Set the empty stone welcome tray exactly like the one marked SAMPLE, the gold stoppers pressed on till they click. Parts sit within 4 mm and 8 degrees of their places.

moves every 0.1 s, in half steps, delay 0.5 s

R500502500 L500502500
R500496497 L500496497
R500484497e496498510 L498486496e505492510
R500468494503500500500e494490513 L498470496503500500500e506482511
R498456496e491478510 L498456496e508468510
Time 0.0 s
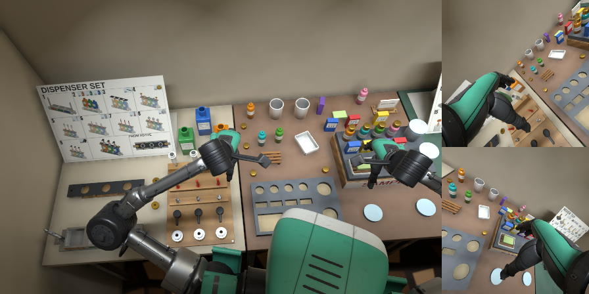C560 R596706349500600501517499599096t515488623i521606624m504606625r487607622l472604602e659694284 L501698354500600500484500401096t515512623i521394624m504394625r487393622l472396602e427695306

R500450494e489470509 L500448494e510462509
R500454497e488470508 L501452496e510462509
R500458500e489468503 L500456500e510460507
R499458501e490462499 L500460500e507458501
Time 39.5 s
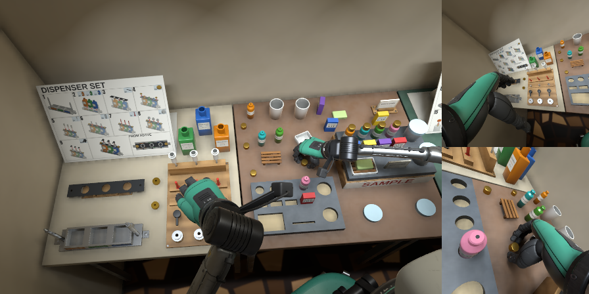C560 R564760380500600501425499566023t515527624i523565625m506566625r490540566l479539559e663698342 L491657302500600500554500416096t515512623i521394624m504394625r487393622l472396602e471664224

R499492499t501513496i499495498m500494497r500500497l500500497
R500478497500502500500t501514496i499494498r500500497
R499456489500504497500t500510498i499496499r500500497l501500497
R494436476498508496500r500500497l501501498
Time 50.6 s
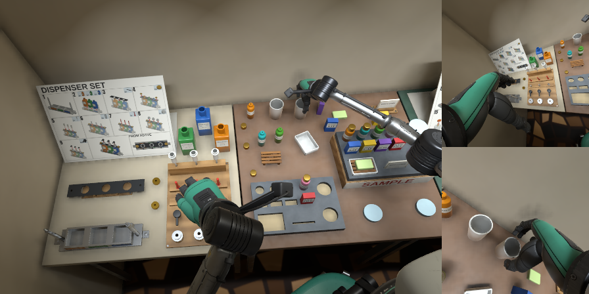C560 R566743434500600501494499600061t515509624i524585625m506586625r490541566l478539559e629692349 L491657302500600500554500416096t515512623i521394624m504394625r487393622l472396602e471664224

hold
hold
hold
Rt500505500i500495500m500495500
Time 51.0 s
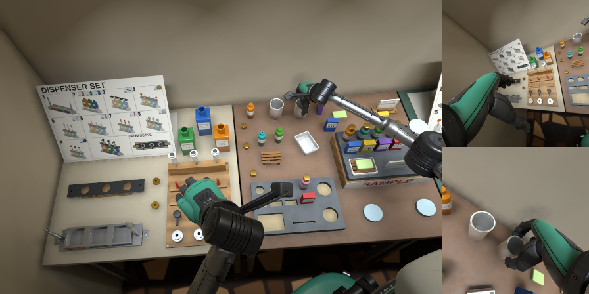C560 R566746434500600501494499600055t515513625i524582625m506584625r490540566l479539559e629693349 L491657302500600500554500416096t515512623i521394624m504394625r487393622l472396602e471664224

hold
Rt500505500i500495500m500495500
Rt500504500i500495500m500495500
Rt500500499i500499500m501500500
Rt500504500i500498500m500498500r500500499l501500499
Rt500510499i499497500m500496499r500500497l501500497
Rt501513498i499495499m500494498
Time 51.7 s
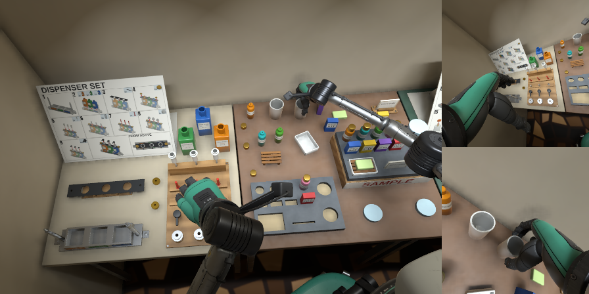C560 R566746434500600501494499600052t515513625i524580625m506580625r490540566l478539560e629693349 L491657302500600500554500416096t515512623i521394624m504394625r487393622l472396602e471664224

Ri499495499r500500497
Rt501512498i500492499m500492498r500500497l500500498
Rm500492499l501500498
Rr500500497l501501498
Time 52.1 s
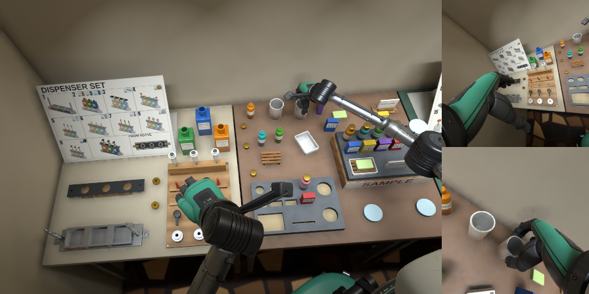C560 R566746434500600501494499600047t515516624i524577625m506578625r490540566l479539559e629693349 L491657302500600500554500416096t515512623i521394624m504394625r487393622l472396602e471664224

R500496500t500513498i499494499r500500497l500501498
R501486499
R502468489t500512498r500501497l500500498e522482509
R504452471
R508444446l500501498
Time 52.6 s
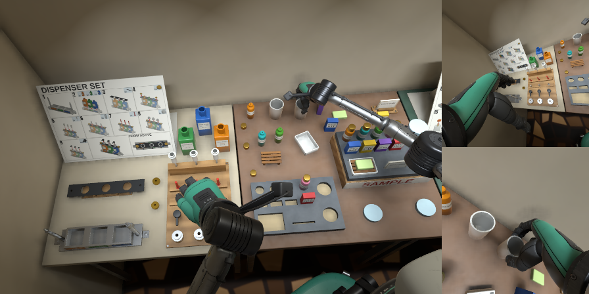C560 R566746434500600501494499600044t515518624i524576625m506577625r490540561l479540556e629693349 L491657302500600500554500416096t515512623i521394624m504394625r487393622l472396602e471664224

R511444419
R514452400t501512498m500494498r499501499
R515460390499498499500
R515470384e563490492
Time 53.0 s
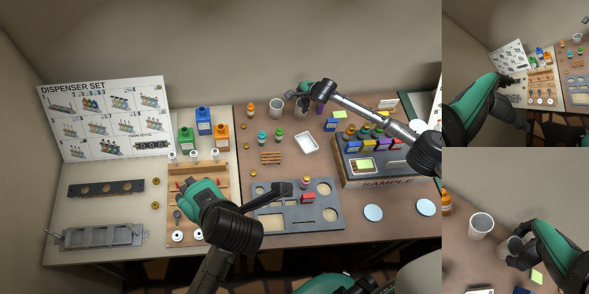C560 R566743433500600501494499600044t515517624i524576625m506577625r490540558l479540553e631692349 L491658302500600500554500416096t515512623i521394624m504394625r487393622l472396602e471664224

R515478382r500502499e553490491
R515484382e545492492
R515490382t501513498m500493499e538496491
R516498380
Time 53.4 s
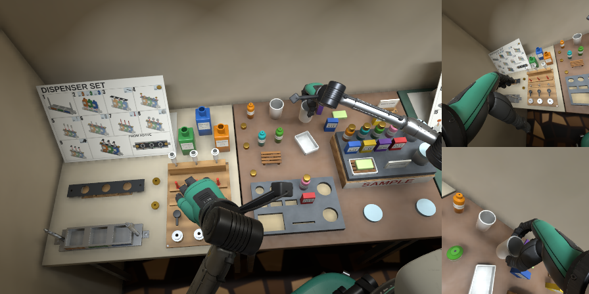C560 R568732419500600502494498600044t515517624i524576625m506577625r490541557l478541552e644691350 L491657302500600500554500416096t515512623i521394624m504394625r487393622l472396602e471664224

R516502380
R516512383
R515522384
R514534397
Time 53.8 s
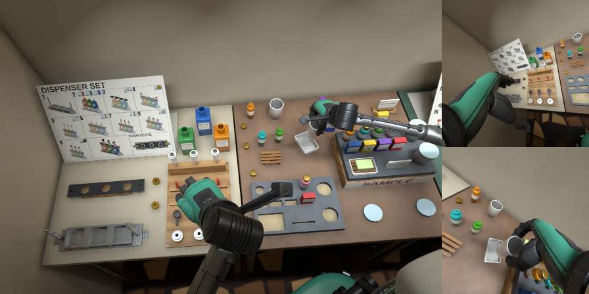C560 R571727396499600502493498600044t515517624i524576625m506577625r490543556l478542551e656689348 L491657302500600500554500416096t515512623i521394624m504394625r487393622l472396602e471664224

R510544417e501514496
R506546446
R503540473
R502530491
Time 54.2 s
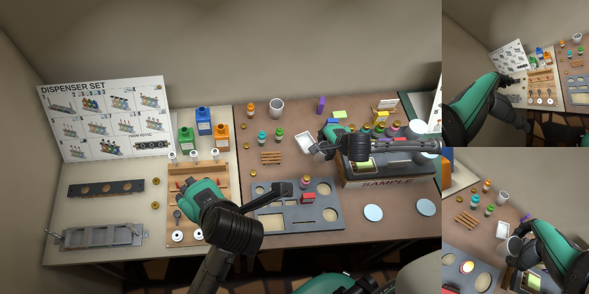C560 R574727372500600501493499600044t515517624i524576625m506577625r490543556l478542551e661691345 L491657302500600500554500416096t515512623i521394624m504394625r487393622l472396602e471664224

R500518500
R500510500
hold
hold
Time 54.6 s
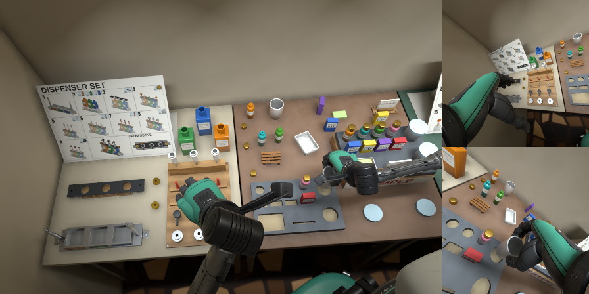C560 R576734355500600501493499600044t515517624i524576625m506577625r490543556l478542551e662694344 L491657302500600500554500416096t515512623i521394624m504394625r487393622l472396602e471664224

R500502500
hold
hold
R500504500501500499500
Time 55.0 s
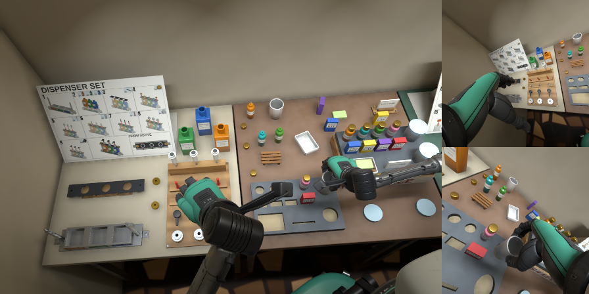C560 R576738354500600500493500600044t515517624i524576625m506577625r490543556l478542551e662695344 L491657302500600500554500416096t515512623i521394624m504394625r487393622l472396602e471664224

R497508500501502496500
R497512500
R497514500
R499514499
R500512500
R500512500
R500514500
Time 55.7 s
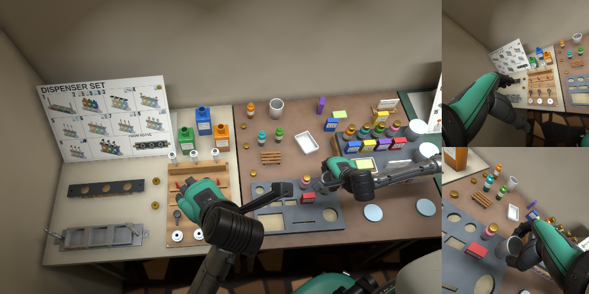C560 R576739354502600501494499600044t515517624i524576625m506577625r490543556l478542551e661696344 L491657302500600500554500416096t515512623i521394624m504394625r487393622l472396602e471664224

R500514500
R500514500
R501512499
hold
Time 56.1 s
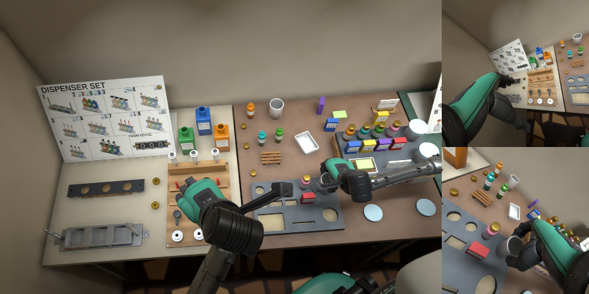C560 R576742354502600501494499600044t515517624i524576625m506577625r490543556l478542551e661697344 L491657302500600500554500416096t515512623i521394624m504394625r487393622l472396602e471664224

R500504500
hold
hold
Rt502510499i500496500m500495499
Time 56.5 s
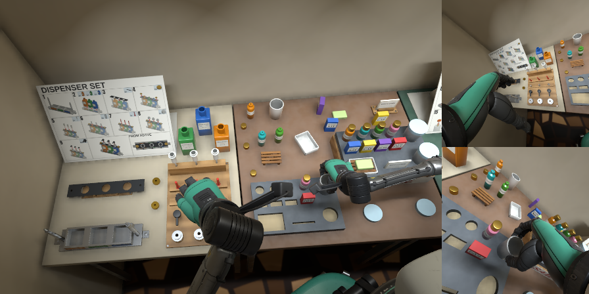C560 R575744354502600501494499600044t515517624i524576625m506577625r490543556l478542551e661698343 L491657302500600500554500416096t515512623i521394624m504394625r487393622l472396602e471664224

Rt501504500i500498500m500498500
Rt500499500i500501500m500501500
hold
Rt500499500i500502500m500502500
Rt500498500i500503500m500503500
Rt500495500i500505500m500505500r500499501l500500501
Rr500498504
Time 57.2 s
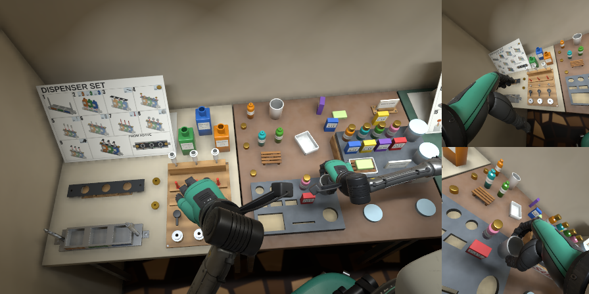C560 R576744354502600501494499600045t515516624i524576625m506577625r490543556l478542551e661698343 L491657302500600500554500416096t515512623i521394624m504394625r487393622l472396602e471664224

Rt500497500i500503500l501498505
Rr500499506l500499504
hold
Rr500500502l500500502
Rr500500502
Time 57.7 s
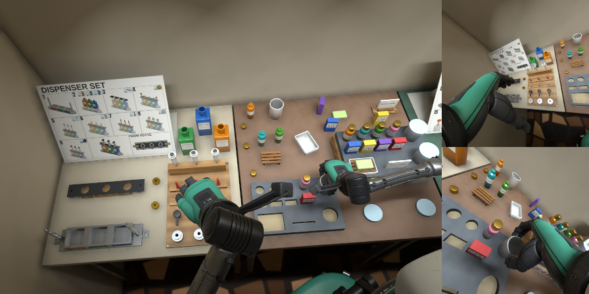C560 R575745354502600501494499600054t515512624i524580625m506582625r490542556l478542552e661698343 L491657302500600500554500416096t515512623i521394624m504394625r487393622l472396602e471664224

R500494500r500500502l500500502
R500482500l500500502
R501460501r500500502
R506442505
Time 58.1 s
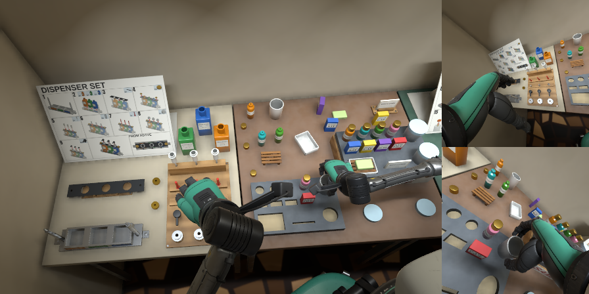C560 R575745354502600501494499600057t515510624i524582625m506583625r490541563l478540556e661698343 L491657302500600500554500416096t515512623i521394624m504394625r487393622l472396602e471664224

R517426520r500499501l501499501
R532424537e533452502
R550432555e552446493
R560442568e564448482
R565456577
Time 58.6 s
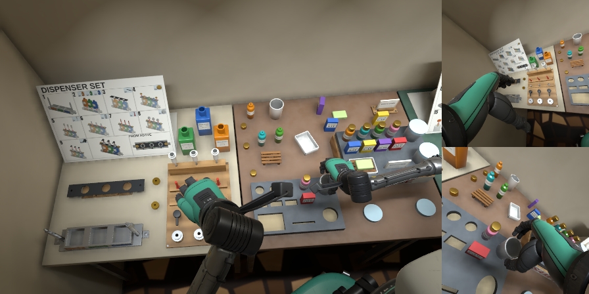C560 R576741354502600501494499600057t515510624i524582625m506583625r490541565l478540559e661697344 L491657302500600500554500416096t515512623i521394624m504394625r487393622l472396602e471664224

R568468583
R573480584
R574486585
R574492585
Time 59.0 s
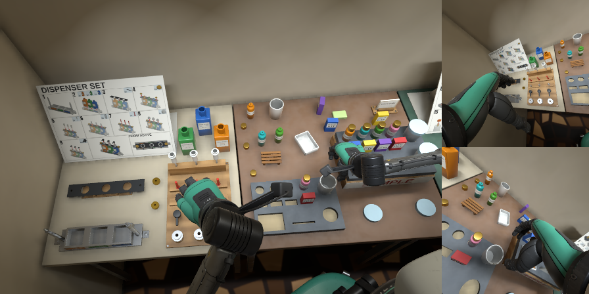C560 R581726361502600501494499600057t515510624i524582625m506583625r490540566l479539560e667689344 L491658302500600500554500416096t515512623i521394624m504394625r487393622l472396602e471664224

R573498587
R573502587
R574506585501500501500
R574512585
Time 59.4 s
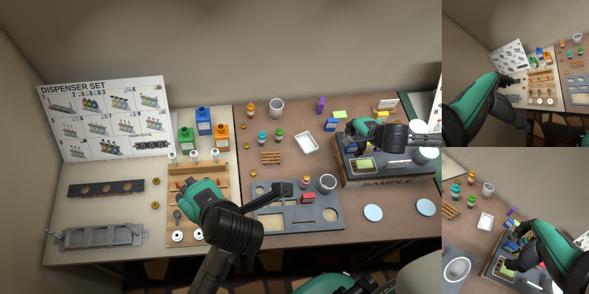C560 R595718377502600500494500600057t515510624i524582625m506583625r490540566l479539560e680681337 L491657302500600500554500416096t515512623i521394624m504394625r487393622l472396602e471664224

R574516585
R571520585
R573526584501500501500
R571532583
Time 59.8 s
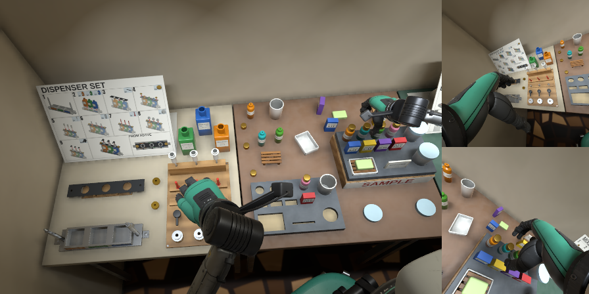C560 R610717394502600500494500600057t515510624i524582625m506583625r490540566l479539560e688677332 L491657302500600500554500416096t515512623i521394624m504394625r487393622l472396602e471664224

R568540580
R564550576500500500500
R559560572e476514521
R547564556e477514520
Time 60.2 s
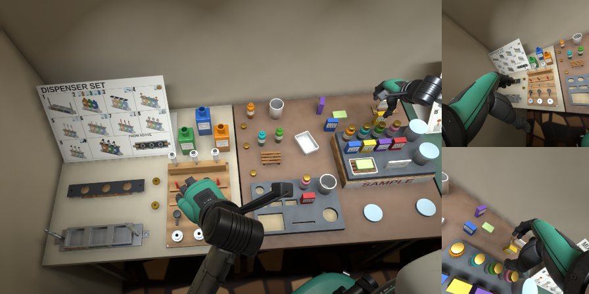C560 R625719411501600500494500600057t515510624i524582625m506583625r490540566l479539560e690676329 L491657302500600500554500416096t515512623i521394624m504394625r487393622l472396602e471664224

R530562538501500501500
R514554518
R503538505
R500522500
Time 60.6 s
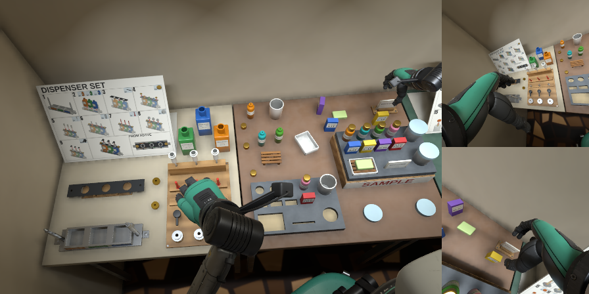C560 R639726428501600500494500600057t515510624i524582625m506583625r490540566l479539560e688679332 L491657302500600500554500416096t515512623i521394624m504394625r487393622l472396602e471664224

R499514499
hold
R499506499
hold
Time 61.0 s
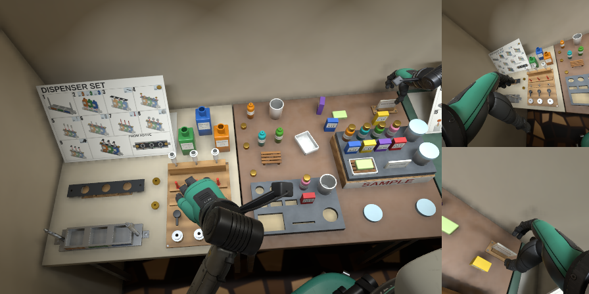C560 R647738436500600500493500600057t515510624i524582625m506583625r490540566l479539560e684682335 L491657302500600500554500416096t515512623i521394624m504394625r487393622l472396602e471664224

hold
hold
R501522499t500505500i500495500m500495500
R503542500t500511500i500489500m500489500
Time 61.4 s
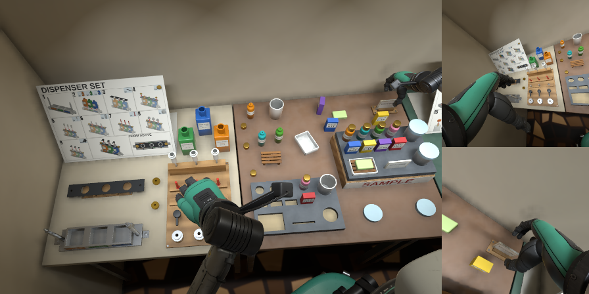C560 R647741436500600500493500600057t515510624i524582625m506583625r490540566l479539560e683683335 L491657302500600500554500416096t515512623i521394624m504394625r487393622l472396602e471664224

R503552500t500512500i500488500m500488500
R503544500501502501500t500511500i500488500m500488500
R500536500t500510500i500488500m500488500
R499530499t500510500i500495500m500494500
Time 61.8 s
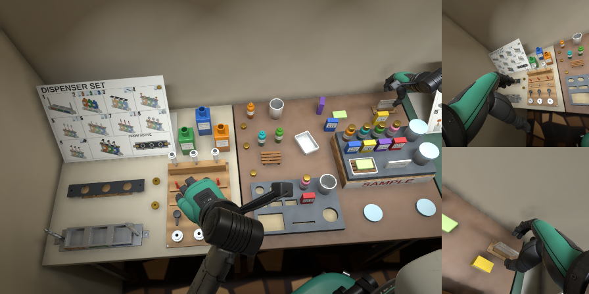C560 R647741436500600500493500600057t515510624i524582625m506583625r490540566l479539560e683683335 L491657302500600500554500416096t515512623i521394624m504394625r487393622l472396602e471664224

R499522499t500505500i500495500m500494500
R501514499t500504500
R501508501t500501500i500499500m500498500
Rt500506498i499496499m500496498r500500499l500500499
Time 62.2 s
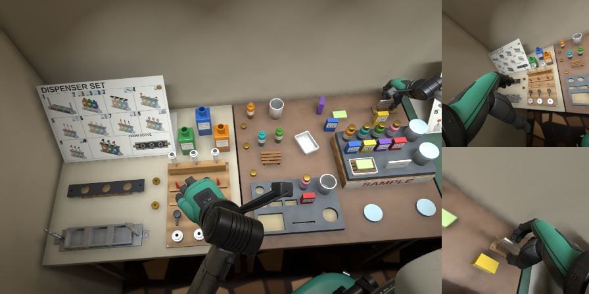C560 R647750436500600501494499600030t515523624i524568625m506569626r490540566l479539560e682685335 L491657302500600500554500416096t515512623i521394624m504394625r487393622l472396602e471664224

R500502500t500501500i500499500m500499500r500501500l501500500
Rt500501500r500500501l500500501
Rm500502501r500500501l500500501
Rm500501500
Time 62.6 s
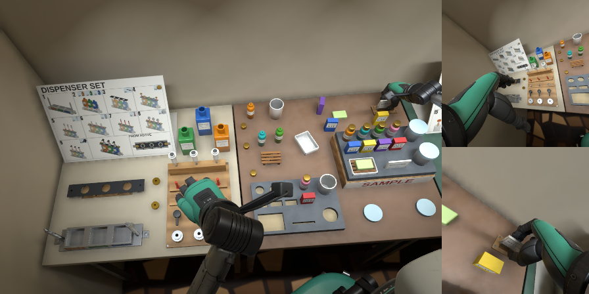C560 R647754436500600501494499600016t515531625i524562625m506561626r490540566l479539560e682686335 L491657302500600500554500416096t515512623i521394624m504394625r487393622l472396602e471664224

hold
hold
R503502500
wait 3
Rt500505500i500495500m500495500
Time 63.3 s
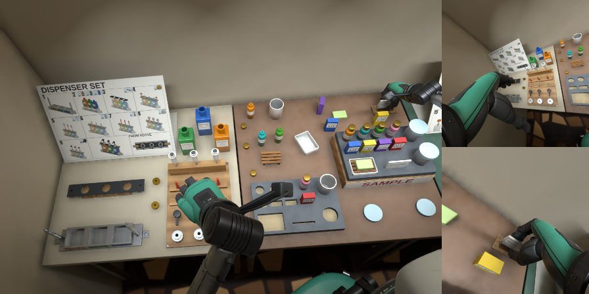C560 R647754436500600501494499600013t515533624i524560625m506561625r490540566l479539560e681687335 L491657302500600500554500416096t515512623i521394624m504394625r487393622l472396602e471664224

hold
Ri500494500m500495500
Rt500504500i500494500m500494500
Rt500504500i500499500
Rt500501499i499498499m500499499
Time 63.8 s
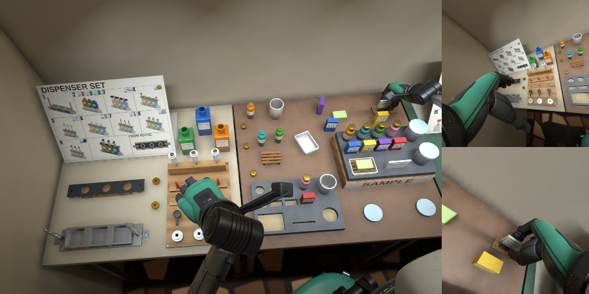C560 R648754436500600501494499600013t515533624i524560625m506561625r490540566l479539560e682687335 L491657302500600500554500416096t515512623i521394624m504394625r487393622l472396602e471664224

R499504499t501506497i498496498m499497497r500500498l500500499
Rt501511495i498493497m499495496r500500497l501500497
Rt501512496i498493497m499494497
Rr500500497l501500497
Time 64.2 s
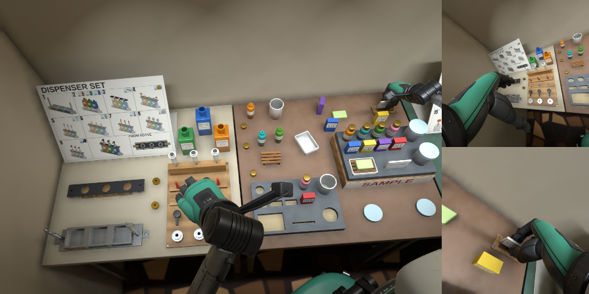C560 R648754436500600501494499600003t515537625i525555626m507555626r490540566l479539560e681687335 L491657302500600500554500416096t515512623i521394624m504394625r487393622l472396602e471664224

Rr500500497l501500497
Ri499493498r500500497
R501496499r500500497l500500498
R501488499r500500497l500500498
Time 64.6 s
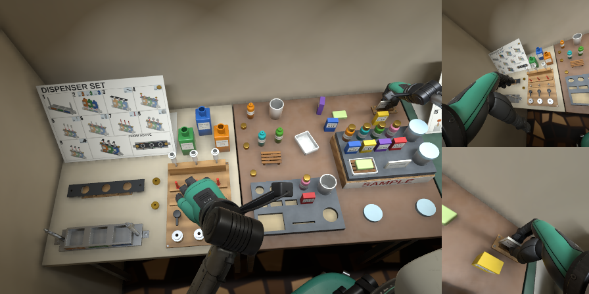C560 R647754436500600501494499600001t515539623i524554625m506555625r490540564l479539558e681687335 L491657302500600500554500416096t515512623i521394624m504394625r487393622l472396602e471664224

R500468497
R497446497r500501498l500501498
R492424490
R485408481499500499500
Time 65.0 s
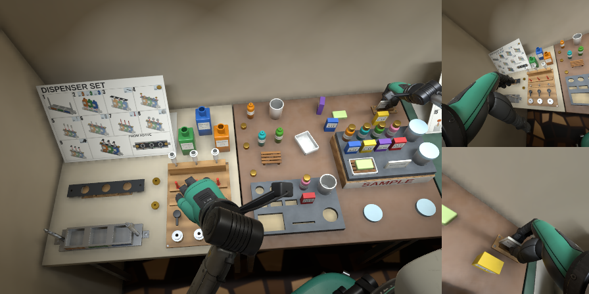C560 R647754436500600501494499600001t515539624i524555626m506555625r491540561l480539555e681687335 L491657302500600500554500416096t515512623i521394624m504394625r487393622l472396602e471664224

R471404466r499501499l500501499
R461408454
R451420440499498499500
R444430431497498497500r500501499l500501499
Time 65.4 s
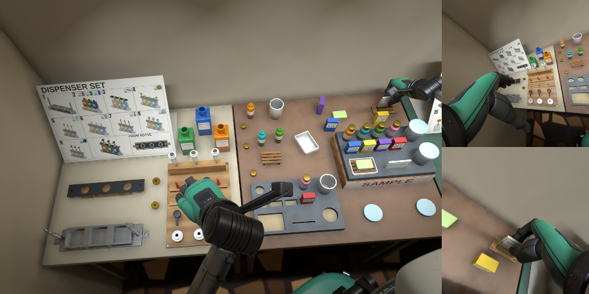C560 R647746436500600501494499600001t515539624i524554626m506555625r491540558l479540553e683685335 L491657302500600500554500416096t515512623i521394624m504394625r487393622l472396602e471664224

R438442425497500497500
R433454421497500497500
R429466417497500497500
R429472415497500497500
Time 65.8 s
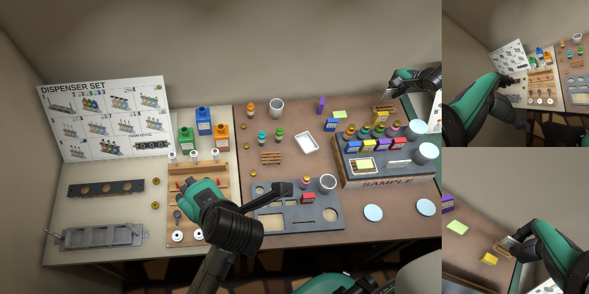C560 R641727428500600501494499600001t515539624i524554626m506555625r490541557l478541552e687679332 L491657302500600500554500416096t515512623i521394624m504394625r487393622l472396602e471664224

R427480413496500499500
R427486413496500499500
R426492412496500499500e478504521
R424498411497500497500
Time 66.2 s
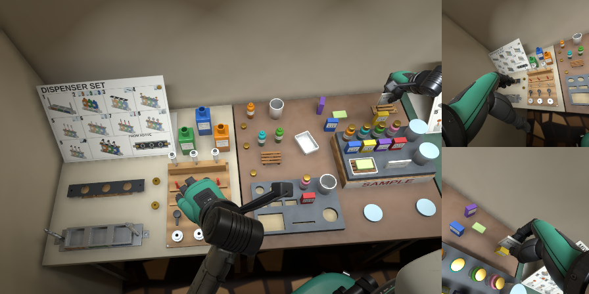C560 R628716413502600500494500600001t515539624i524554626m506555625r490542556l478542551e690675329 L491657302500600500554500416096t515512623i521394624m504394625r487393622l472396602e471664224

R427502410497500497500
R427508410
R426510412496500499500
R426514412
